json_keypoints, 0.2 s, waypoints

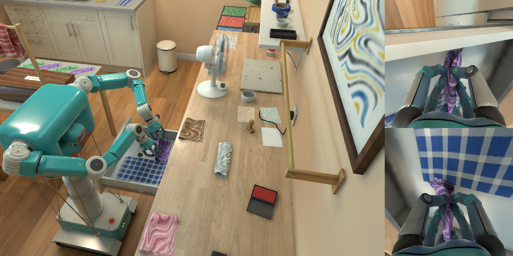R 488 130 817, 40 9 -91, -67 71 -22, 6, tips 0 -10 121, 9 0 121, 0 9 121, -9 0 121. L 489 256 816, 41 -8 -91, 67 70 24, 6, tips 0 10 122, 9 0 120, 0 -9 121, -10 0 122. Base. Camera 925 -847 2011, -15 71 -69, 98 21 -1
{"right": {"points": [440.0, 119.1, 926.5, 496.7, 120.6, 819.9, 479.3, 139.0, 814.1], "thumb": [0.0, -10.1, 121.3], "index": [9.1, 0.0, 120.5], "middle": [0.0, 9.3, 120.7], "ring": [-9.1, 0.0, 120.7]}, "left": {"points": [439.9, 265.7, 925.0, 497.3, 265.2, 818.8, 479.8, 247.0, 812.6], "thumb": [0.0, 10.1, 121.6], "index": [9.3, 0.0, 120.4], "middle": [0.0, -9.3, 121.3], "ring": [-10.2, 0.0, 121.8]}, "base": [0.0, 0.0, 0.000]}

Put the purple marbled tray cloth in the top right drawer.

{"right": {"points": [434.1, 118.5, 921.7, 489.3, 122.5, 814.8, 476.0, 136.7, 810.3], "thumb": [0.0, -0.1, 115.4], "index": [-5.0, 0.0, 112.0], "middle": [0.0, -5.1, 111.8], "ring": [5.2, 0.0, 112.5]}, "left": {"points": [435.0, 266.1, 920.2, 490.8, 263.1, 813.5, 477.4, 249.1, 808.8], "thumb": [0.0, 7.5, 120.4], "index": [5.8, 0.0, 118.7], "middle": [0.0, -4.4, 118.9], "ring": [-3.6, 0.0, 118.5]}, "base": [-0.1, 0.0, 0.000]}
